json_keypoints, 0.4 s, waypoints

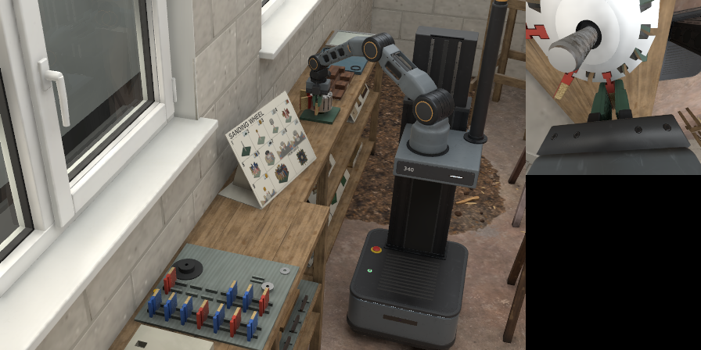R -229 -503 102, 0 0 -100, -3 100 0, 10. Base. Camera 2446 134 1437, -81 -27 -53, -31 95 0
{"arm": {"points": [-228.2, -502.8, 222.1, -228.2, -517.5, 102.1, -229.0, -488.0, 102.1]}, "base": [0.0, 0.0, 0.000]}

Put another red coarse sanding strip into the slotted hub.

{"arm": {"points": [-231.3, -524.3, 220.1, -237.3, -546.4, 100.2, -226.3, -503.3, 99.9]}, "base": [-0.1, 0.0, 0.000]}
